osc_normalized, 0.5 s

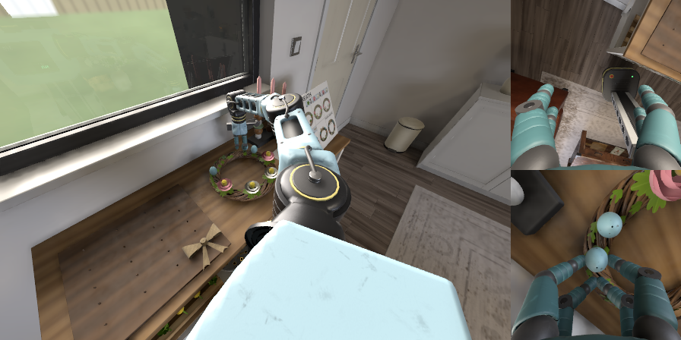R 413 -668 72, 0 0 -100, -53 85 0, 24, tips 18 -19 130, 19 21 131, -19 6 131, -19 -4 131. L 346 305 283, 0 0 -100, 0 -100 0, 112, tips 19 66 131, 19 -66 131, -19 -66 131, -19 66 131. Base. Head -67 45. Camera 85 -76 587, 27 -65 -71, -92 -39 0

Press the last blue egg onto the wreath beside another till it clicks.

[0.002, -0.001, -0.010, 0.000, 0.000, 0.000, 0.84, 0.000, 0.017, -0.009, 0.000, -0.032, -0.023, 0.000, -0.030, -0.022, 0.000, 0.028, -0.024, 0.000, 0.000, 0.000, 0.000, 0.000, 0.000, -1.00, 0.000, 0.000, 0.000, 0.000, 0.000, 0.000, 0.000, 0.000, 0.000, 0.000, 0.000, 0.000, 0.000, 0.000, 0.000, 0.000, 0.000]
